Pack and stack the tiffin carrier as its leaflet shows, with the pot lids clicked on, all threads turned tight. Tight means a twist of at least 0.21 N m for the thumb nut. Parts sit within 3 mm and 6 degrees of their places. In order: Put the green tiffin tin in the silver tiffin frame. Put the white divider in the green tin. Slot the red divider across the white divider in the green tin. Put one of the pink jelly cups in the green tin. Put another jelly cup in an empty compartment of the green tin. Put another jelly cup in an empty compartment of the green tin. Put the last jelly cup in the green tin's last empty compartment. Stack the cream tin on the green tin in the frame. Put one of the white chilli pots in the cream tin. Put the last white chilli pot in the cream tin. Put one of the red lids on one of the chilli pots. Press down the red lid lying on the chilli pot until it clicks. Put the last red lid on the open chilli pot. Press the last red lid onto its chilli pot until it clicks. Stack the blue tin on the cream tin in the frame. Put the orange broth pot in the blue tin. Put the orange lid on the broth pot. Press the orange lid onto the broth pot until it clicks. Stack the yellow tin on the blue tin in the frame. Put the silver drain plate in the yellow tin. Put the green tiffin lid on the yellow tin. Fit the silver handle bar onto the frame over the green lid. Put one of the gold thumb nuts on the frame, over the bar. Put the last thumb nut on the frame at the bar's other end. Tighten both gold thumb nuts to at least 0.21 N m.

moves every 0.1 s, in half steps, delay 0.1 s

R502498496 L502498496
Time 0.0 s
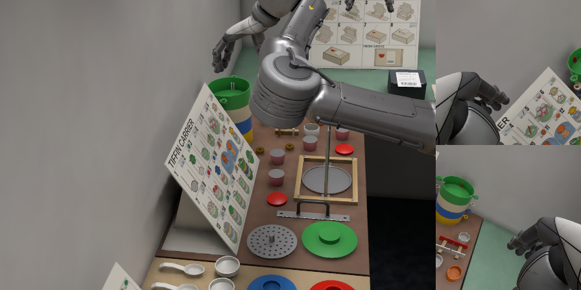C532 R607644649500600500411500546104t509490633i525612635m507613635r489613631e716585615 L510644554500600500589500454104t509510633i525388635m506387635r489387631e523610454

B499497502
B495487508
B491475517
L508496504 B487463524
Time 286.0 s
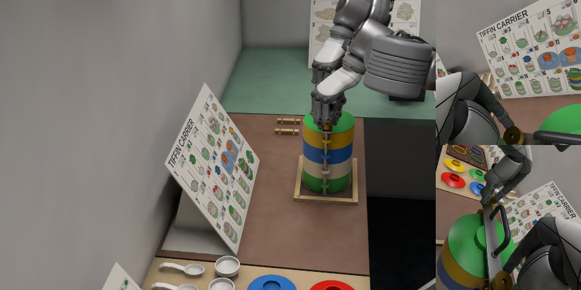C532 R568682588500600500428500430012t515529634i517569635m507547580r489543571e638596669 L559682548500600500591500541010t515469634i517432635m507453578r490457569e576611472

R504502499500574500500t502524492r500500497 L502500499500574500500t502474491i504525490m500500497r500500497e513512427
R503500497498596501500t502524492i503476491m500500497r500500497 L503500497500596500500t502475492i504524491m500500497r500500497
R502500496498600501500t502523493m500500497r500500497 L505500496503602500500t502474491m500500497r500500497e530522398
R502500496501602502500t502524492m500500497r500500497 L503500497503602500500t502475491m500500497r500500497
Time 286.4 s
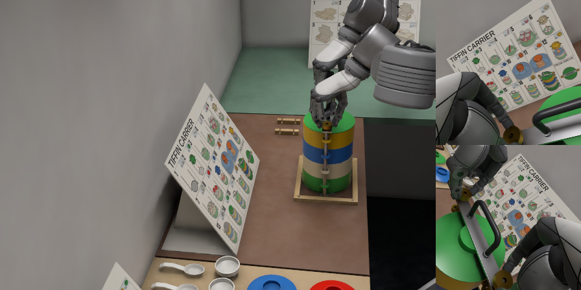C532 R569682588500600500403500477010t515531634i516568635m507547575r489543567e632603669 L559682548500600499599500488009t516468634i516432635m507453574r490457566e580613454

R502500499503602500500t502524492m500500497r500501497 L502500496502602499500t502475491m500500497r500499497
R502500499503602500500t502524492m500500497r500501497e434478410 L502500496502604499500t502476491i505525490m500500497r500499497e535502432
R502500499503602500500t502524492m500500497r500501497 L503500497503604500500t502476492m500500497
R502500499503594500500t502524492m500500497e449482410 L502500499503594500500t502476492m500500497r499499498e520464484
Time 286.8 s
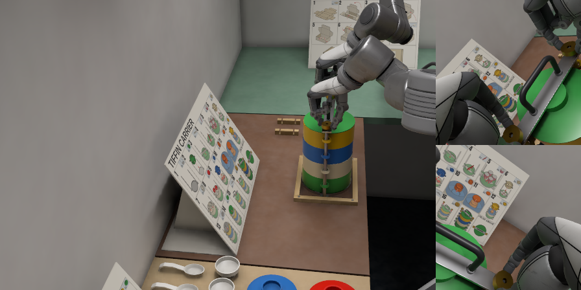C532 R569682588500600499413500550010t515531634i516568635m507547572r489544563e619599652 L559682548500600498564499423009t516467634i518431636m507453571r490456562e587613441

R502500499503582500500t502524492m500501497r500501498e461476415 L500500500503582497500t502477492m500499498
R502498499503570500500t502524492 L501500502502570499500t502476492r499498499e496488514
R502500499503542500500t502524492r500502499 L503498503502542499500t502476492m500499499
Rt501524492m500501499 Lt503476492i500525490
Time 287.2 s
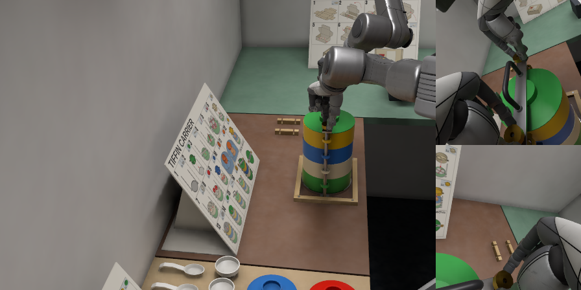C532 R569682588500600500453500588011t515532634i516568635m507548568r489545561e614596639 L559682548499600500512500401009t516468634i521432636m507452568r489454560e588609442

R502498499500502500500t501524492 L504500502t503476492
Rt501524492 Lt503475491
Rt501517495i503483494 Lt502482495i501518494
R500498500t500505499i501495499 L501498502t501495499i502505499
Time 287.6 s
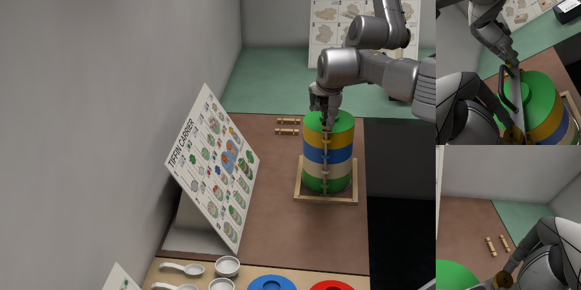C532 R569682588500600500455500589011t515532634i516569635m507549567r489547560e613596639 L559682548500600500510500401010t516468634i517432635m507452568r489454560e588609442

R501498502t500499500i500501500 Lt500501500i501500500
Li501499500
R501498502500494500500t500499500 L503498500500492500500i501499500
R501498502500466500500i500501500e512500521 L503498500498466501500t500501500
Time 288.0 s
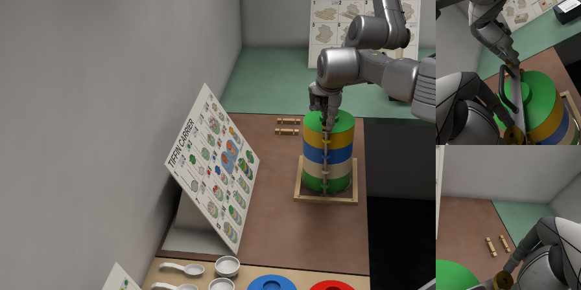C532 R569682588500600500455500589014t515529634i516571635m507549567r489547560e614596639 L559682548500600500511500401013t515470634i518430636m507452568r489454560e588609442

R504498502500438500500t500497500i500503500 L504500499498438501500t499503500i501497500e501514489
R504498502500422500500 L507498502500422500500t499504500i501497500
R504498502500408500500 L504498502501408502500i501497500
R503500503498398501500i500501500m500499505r500498505e555530595 L501498502501398502500t500501500
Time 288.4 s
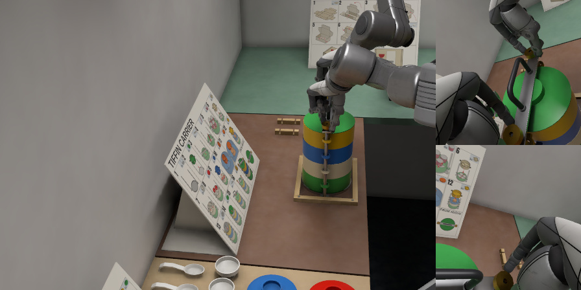C532 R569682588500600501419500559018t515527634i516573635m507549567r489547560e620597652 L559682547501600499555499416018t515473634i520427636m507452568r489454560e587612441

R503500503497394500500i500501500m500499506 L501498504501394502500i498499500m500501505r500502504
R504498505497392500500i500501500m500500506r500499506e565528586 L504498505500392503500m500501506r501503507e460494587
R504498505498392501500i500501500m500501505r500499506 L503498503497390503500i497500500m499499508r501502508
R503498503496396501500r500499505 L503498500497396503500m499500507r500501506
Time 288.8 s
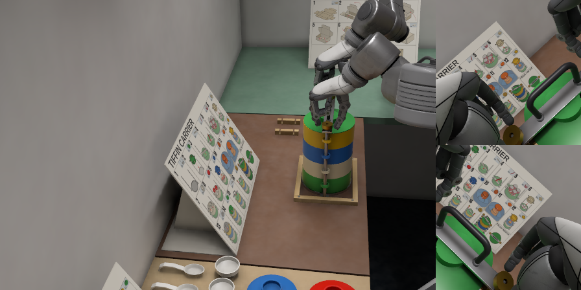C532 R569682588501600502401501485019t515526634i516575635m507548573r489545566e633602669 L559682548501600501598500480018t515473634i518425636m507453573r489456565e580612456

R500498500496412501500r500499504e533480515 L503498500496412501500m499500506r500500504e476482597
R500496497497428500500m500500502 L502498499497428500500m500500502
R502496496497438500500e502444467 L502498496497436500500m500500502r500500502
R499494496498460501500m500500502 L503498495497458500500
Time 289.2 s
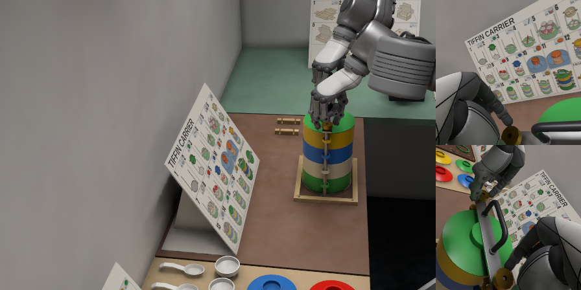C532 R569682588501600501428501430019t515526634i516575635m507549577r489544571e638594668 L559682548500600502591500541018t515473634i517425636m507452579r489456570e576609473

R499494498498484501500 L503498497497482500500
Rm500499502
hold
R503500497m500499502 Lt500499500i499503499
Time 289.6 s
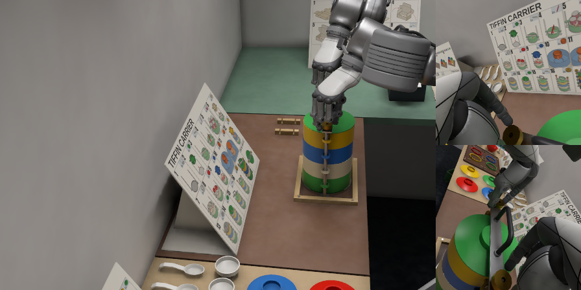C532 R568682588500600500438500422019t515526634i516575635m507548579r489544571e638592666 L559682548500600500585500553018t515473634i517425636m507453580r489457571e576609475

Rt501504500i500496500 L500496497t501496500i500506499
R503502495 Lt501495500i500506500
Rt501504500i500495500 L500498497i500504500
R505498496t500499500i500495500 Lt500499500i500501500
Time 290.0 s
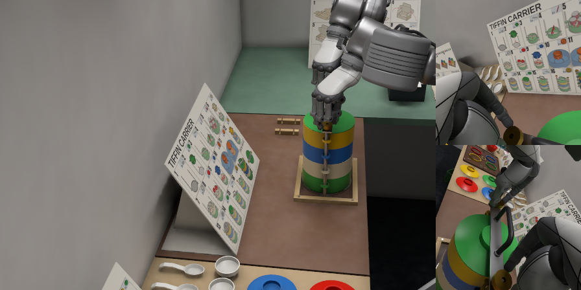C532 R568682588500600500438500422014t515529634i517572635m507547580r489544571e637592666 L559682548500600500585500553013t515470634i517429636m507453580r489457571e576609475

R503498497i500495500 Lt501489497i501510497m500500498r500500498
Rt500502500i500498500 L503500497t502480493i503519493m500500496r500500497
Rt501512497i502489496m500500498r500500498 Lt502475491i503524491r500500497
R503500497501502502500t501516496i502486495m500500496r500500497 L502500499500502500500t502476492m500500497r500500497
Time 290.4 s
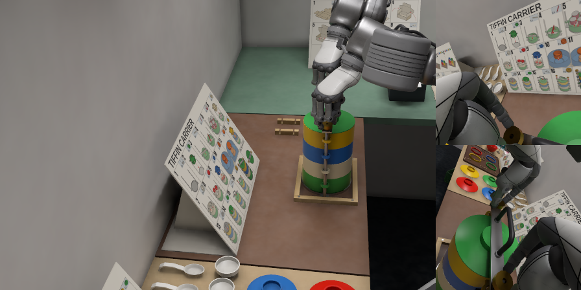C532 R568682588500600500438500422013t515529634i516569636m507547580r489544571e637592666 L559682548500600500585500553010t515469634i517431635m507453577r489456569e576609475

R504500499500522500500t501514496r500500497e499524514 L502500499500522500500t502476492i504523492m500500497r500500497
R504500499500546500500t501516496i502486496m500500497r500500497e497560534 L503500497500548500500t502476492m500500497r500500497
R504500499500562500500t501518495i503483494m500500497r500500497e491570533 L503500497500562500500t502476492m500500497r500500497
R504500499500576500500t501520494i503480493m500500497r500500497 L503500497501576502500t502476492m500500497r500499497
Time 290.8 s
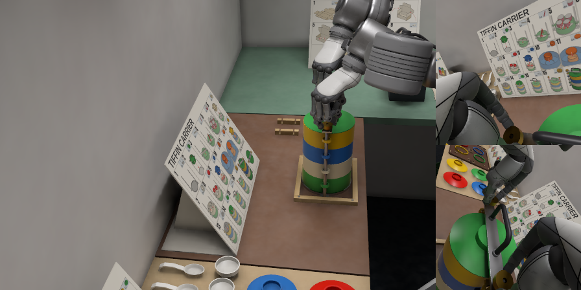C532 R569682588500600501422501438011t515531634i517568635m507547576r489544567e637601671 L559682548500600500595500532010t515468634i517432635m507452574r489456566e577610468

R503500497500592500500t502522493i504477492m500500497r500500497 L503500497503594500500t502476492i504523491m500500497r500499497e523520406
R502500496501604502500t502523492i504476491m500500497r500501497 L502500496502606499500t502476492m500500497r500499497
R502500496501610502500t502524492m500500497r500501497e433490431 L502502496500610500500t502476492m500500497
R502500496501608502500t502524492m500500497r500501497 L503502497503610500500t502476492m500499497r500499498
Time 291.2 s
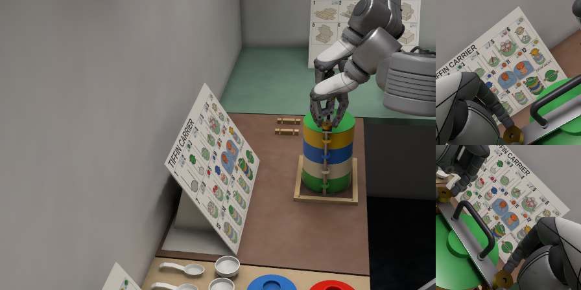C532 R569682588500600500400500502010t515531634i517568635m507548572r489544563e627603664 L559682548500600499593499464010t516468634i518432635m507452570r489455562e583614448

R502498496503604500500t502524492m500500497e434474404 L503500497503606500500t502476492e534494441
R502498496503598500500t502524492r500501498 L503502497502600499500t502476492r500498499e527468473
R503500497503588500500t502524492m499501498r499502499e453480412 L502500499503588497500t502476492
R502500499503580500500t502524492e464476418 L500500500503578497500t502476492
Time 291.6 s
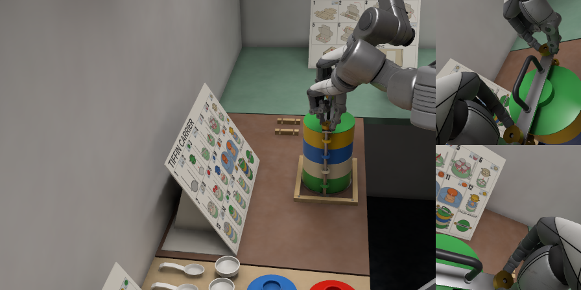C532 R569682588499600499428500569010t515532634i516568635m507548569r489545561e616598647 L559682548499600498543499410010t516468634i518432635m507451568r489454560e588608441

R502498499502560499500t502524492 L500500500503558500500t502476492e493500511
R502498499502530499500t502524492 L500500500503530500500t502476492
Rt502524492 Lt502476492
Rt502524492 L503500500t502476492
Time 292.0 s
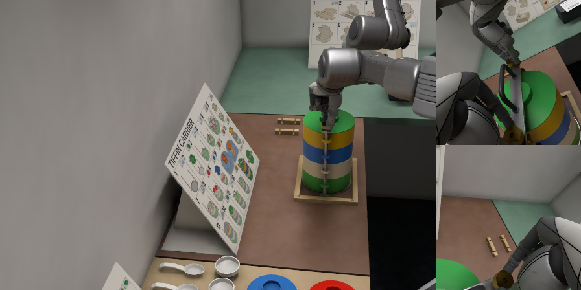C532 R569682588499600500456500590010t515532634i516568635m507549568r488547560e613596639 L559682548499600501510501401010t516468634i518432635m507451568r489453560e588608442

Rt501524492 L503500500t502476492
Rt501512497i502488497 Lt501488497i501512497
R500496500t500501500i500500501 L501498502t500501500i500501500
Rt500499500i500501500 Li500499500
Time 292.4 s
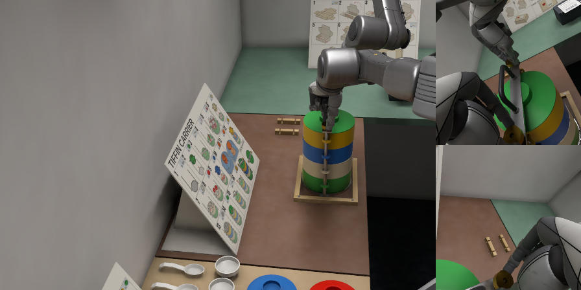C532 R569682588500600500456500590012t515531634i517569636m507549568r488547560e613596639 L559682548500600501510501401012t515469634i518431635m507451568r489453560e588608442

hold
R501500502500482500500t500500499i500500499 L500500500497482500500t500500499i500499500
R503500500500452500500t500499500i500501500 L502500499497452500500t500501500
R504498502500432500500t500497500i500503500 L506498501500432500500t499503500i500497500e500518487
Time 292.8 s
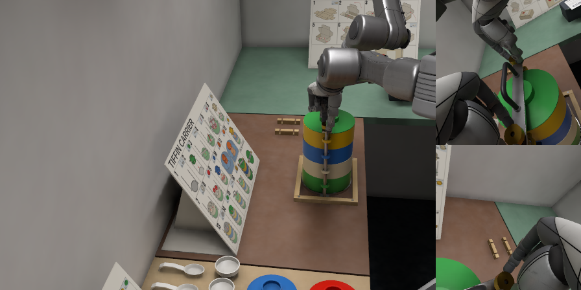C532 R568682588500600500447500585014t515529634i516570635m507549568r488547560e614596640 L558682547500600499520499402014t515470633i518429636m507451568r489453560e588608442

R506498501500418500500i500503500 L508498501501418502500
R504498502500404500500t500498500e547520586 L504498502501402502500
R503500503498394501500m500499504r500498504 L501498504501394502500
R504500505497390500500i500501500m500498507r500499505e567530595 L501498504500390503500m500501502r500501502
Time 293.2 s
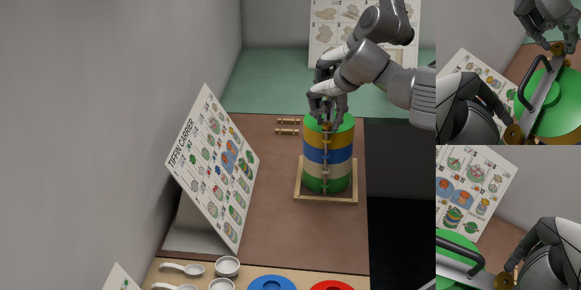C532 R568682588500600501407500536018t515526634i516573635m507549568r488547560e621599654 L559682547501600500575499434018t515473634i518426635m507451568r489453560e587612442

R504500505497388500500i500501500m500498508r500499506 L504500505498388501500i499500500m500501506r500502505e459488598
R503498503497388500500m500500507r501499506 L504498502498386501500i499499500m500502508r500501506
R501498502497400500500m500501505r501499505e541488528 L503498500497400503500m500501508r500501506
R502496499496422501500m500500502r501498504e524466501 L502498499496422501500m500500503r500501505e481484588
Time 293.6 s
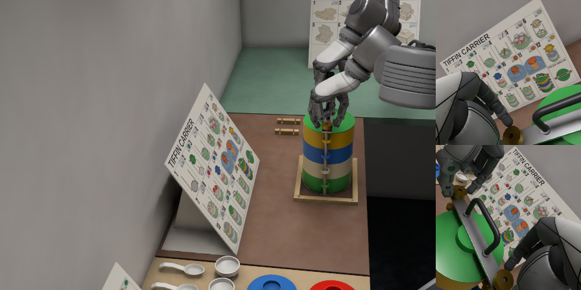C532 R569683588501600502414502450019t515526634i517575635m507547578r489544569e636601671 L559682548500600502598500518017t515473634i517425635m507454575r489455566e578610464

R500494497496438501500m500500502 L502498496497436500500m500500502r500502505
R500496497498442501500m500500502 L503496497497442500500m500500502
R500496497498458501500e493466469 L504498499497458500500
R500496497498482501500 L503500500497480500500m500500502
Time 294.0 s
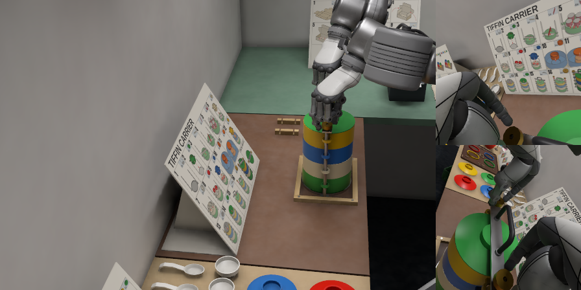C532 R568682588500600500441500419018t515526634i517575635m507547580r490543571e637592666 L559682548500600501583500556017t515473634i517425635m507454578r489457571e576608476

Lm500499502
hold
L503498497t500501501
R503498497502498499500t501503500i500497500 L502496496t500498501i499504500
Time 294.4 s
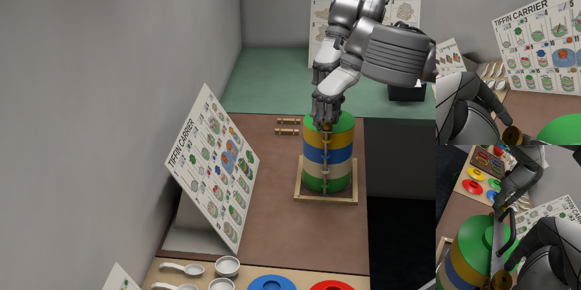C532 R569682588499600500442500418019t515526634i517575635m507547580r490543571e637592666 L559682548500600500582500558018t515473634i517425635m507453580r489457571e576608477

R503496495500496500500t501504500i500496500 L502496496t501496500i500505500
R503498495500496500500i500496500 Lt501494500i500505500
R503500497t501503500i500495500 L503500497t500499500i500506500
Rt500499500i500495500 Li500503500
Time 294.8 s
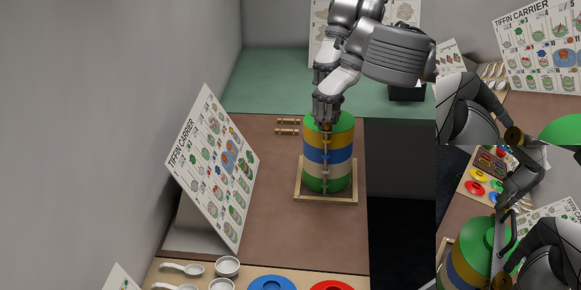C532 R569682588500600500444500417013t515529634i517571635m507547580r490543571e637592666 L559682548500600500582500558014t515471635i516429636m507453580r489457571e576608477

Ri500495500 Lt501490497i501510497m500500499r500500499
Rt500505499i500495498 Lt502479494i503518494m500500496r500500497
Rt501516496i502486495m500500497r500501498 Lt503472490i504524490
R503502500500514500500t502523493i503480492r500500497e497506503 L503498500500514500500t502477493i503520493m500500497r500500497
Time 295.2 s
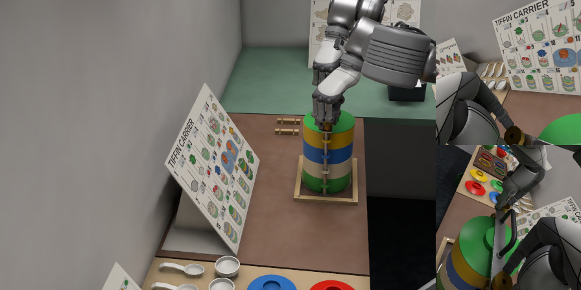C532 R569682588500600500444500417011t515530634i517568635m507547580r490543571e637592666 L559682547500600500582500558012t515470634i516432635m507453577r489457569e576608477

R504502499500536500500t502521494m500500496r500500497e501526520 L503498500500538500500t501486496i502512496m500500497r500500497
R504500499500550500500t502522493i504478492m500500497r500500497 L503500500500552500500t501489497i502510497m500500497r500500497
R504500499500556500500t502524492i504477491m500500497r500500497 L502500499500556500500t501487496i502513496m500500497r500500497
R504502499500572500500t502523492m500500497r500500497 L503500497502570499500t501484496i503516495m500500497r500499497e514512429
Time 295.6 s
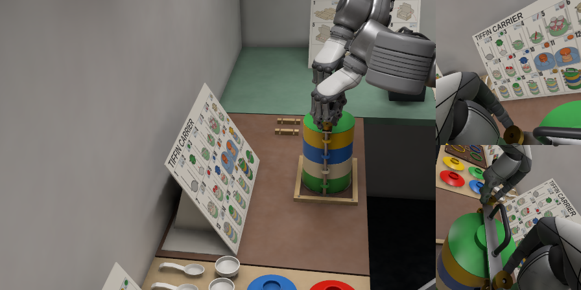C532 R569682588500600501424501435010t515531634i517568635m507547576r490544567e637596669 L559682548500600499595500532011t515469634i517431635m507452574r489457566e577609471

R504502499500594503500t502523493m500500497r500500497 L503500497503592500500t501482495i503518494m500500497r500499497
R503500497500608503500t502523492m500500497r500501497 L502500496503606500500t501479494i503521493m500500497r500499497
R502500496500612500500t501523492m500500497r500501497e434494432 L502500496502612499500t502478492i504523491m500500497r500499498e537520397
R502500496500612500500t501523492m500500497 L502500496502612499500t502477492i504524491m500499497r500499498
